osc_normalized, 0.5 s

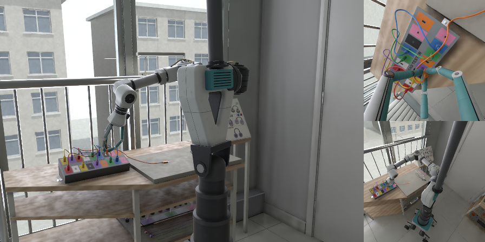R 589 49 134, 39 16 -91, -91 22 -35, 7, tips 0 -9 198, 10 5 200, -8 4 199. Base. Camera -627 870 533, 65 -74 -18, -75 -66 -1

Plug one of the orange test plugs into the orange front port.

[0.046, 0.005, -0.109, 0.000, 0.000, 0.000, 1.00, 0.000, 0.000, 0.000, 0.000, 0.000, 0.000, 0.000, 0.000, 0.000, 0.000, 0.000, 0.000]
